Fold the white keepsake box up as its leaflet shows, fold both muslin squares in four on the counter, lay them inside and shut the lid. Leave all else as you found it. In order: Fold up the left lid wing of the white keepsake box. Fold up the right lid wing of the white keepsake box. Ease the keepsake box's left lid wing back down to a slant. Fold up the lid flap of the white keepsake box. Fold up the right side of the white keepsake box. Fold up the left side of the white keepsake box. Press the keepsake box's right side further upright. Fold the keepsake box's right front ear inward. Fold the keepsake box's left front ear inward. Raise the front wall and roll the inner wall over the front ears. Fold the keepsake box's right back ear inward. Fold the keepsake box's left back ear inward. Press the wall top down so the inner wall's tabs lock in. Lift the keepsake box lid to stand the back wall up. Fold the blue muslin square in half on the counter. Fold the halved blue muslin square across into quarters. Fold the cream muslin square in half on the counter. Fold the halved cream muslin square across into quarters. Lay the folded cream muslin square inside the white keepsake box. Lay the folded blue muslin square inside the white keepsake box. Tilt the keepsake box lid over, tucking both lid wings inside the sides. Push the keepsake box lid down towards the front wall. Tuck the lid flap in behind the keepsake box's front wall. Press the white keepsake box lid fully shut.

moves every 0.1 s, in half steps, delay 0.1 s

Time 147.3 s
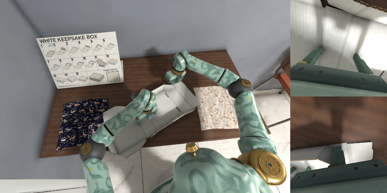C560 R535687377482598490583521551000e602635339 L499690328499600501584500554096e449643275

R495502473
R490502475
R487502476
R487502480
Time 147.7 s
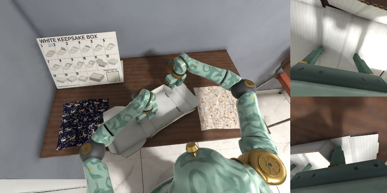C560 R534687371482598490583521552000e605636339 L499690328499600501584500554096e449643275

R489500486
hold
hold
hold
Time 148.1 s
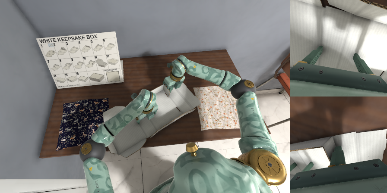C560 R532687368482598490583521552000e605636339 L499690328499600501584500554096e449643275

R495502497
R490502493
R485502490
R481502488
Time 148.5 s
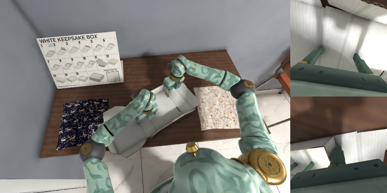C560 R531687367482598490583521551000e604636339 L499690328499600501584500554096e449643275

R479502488
R478500491
R474500494
R474500498
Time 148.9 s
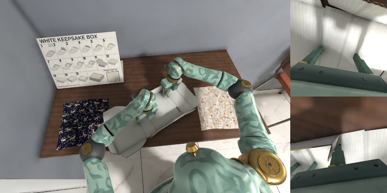C560 R527687365482598489583521552000e601637339 L499690328499600501584500554096e449643275

R475502501
R476502504
R480502504
R485502504
